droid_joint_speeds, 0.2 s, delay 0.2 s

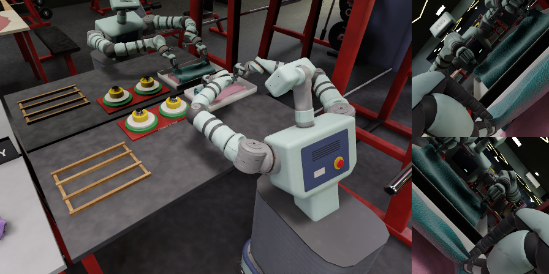R joints 108 55 -73 74 -143 53 -142, 812 -155 76, 41 6 -91, 90 13 41, 0, tips 13 31 104, 14 45 105, 6 38 53. L joints 110 40 -70 76 59 -87 101, 780 64 77, 41 5 -91, -90 -13 -42, 0, tips 12 -32 104, 14 -44 104, 5 -38 53. Torso joints 75. Base. Camera -420 721 840, 68 -37 -63, -49 -87 -1

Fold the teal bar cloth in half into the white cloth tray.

[-0.05, 0.16, -0.07, 0.36, -0.02, 0.20, 0.07, 1.00, 0.000, 0.000, 0.000, 0.000, 0.000, 0.000, 0.000, 0.000, 0.000, -0.11, 0.05, 0.02, 0.31, 0.20, -0.28, 0.22, 1.00, 0.000, 0.000, 0.000, 0.000, 0.000, 0.000, 0.000, 0.000, 0.000, -0.002, 0.000, 0.000, 0.00]
